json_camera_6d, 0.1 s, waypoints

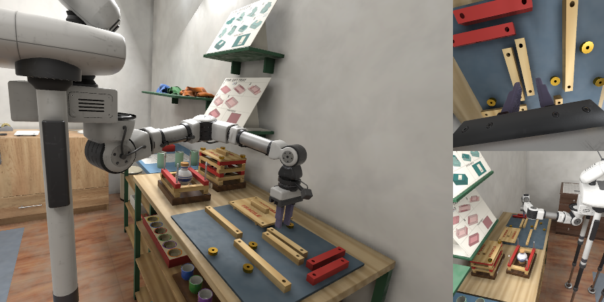R 182 231 817, -9 97 21, -80 5 -59, 30. Base. Camera 490, 9 -97 -21
{"arm": {"position": [0.182, 0.231, 0.817], "rotation": [0.587, 0.227, -0.777, -0.804, 0.052, -0.592], "gripper": 0.030}, "base": [0.000, 0.000, 0.000]}

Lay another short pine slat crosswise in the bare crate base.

{"arm": {"position": [0.193, 0.246, 0.806], "rotation": [0.609, 0.223, -0.761, -0.788, 0.062, -0.612], "gripper": 0.030}, "base": [-0.001, 0.000, 0.000]}
